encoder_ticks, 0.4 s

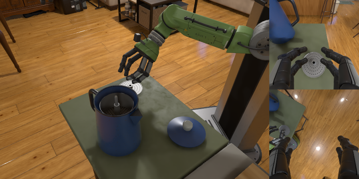R joints -8 64 9 43 127 144 168, 708 -97 286, 7 7 -100, 82 -58 1, 126, tips 18 -74 147, 18 74 147, -18 74 147, -18 -74 147. L joints -38 -25 45 77 111 89 -52, 513 68 70, 68 29 -67, 39 -92 0, 37, tips 18 26 147, 18 -27 146, -18 -26 147, -18 27 147. Torso joints 704. Camera 594 680 545, -13 -74 -66, -98 17 -1
1960,2774,2147,2536,3493,3684,3957,126,18,-74,147,18,74,147,-18,74,147,-18,-74,147,1613,1764,2564,2930,3310,3062,1456,37,18,26,147,18,-27,146,-18,-26,147,-18,27,147,704

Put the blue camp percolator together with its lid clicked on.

1960,2774,2146,2536,3493,3684,3957,126,18,-74,147,18,74,147,-18,74,147,-18,-74,147,1615,1764,2556,2928,3318,3047,1464,37,18,26,147,18,-27,146,-18,-27,147,-18,26,147,704
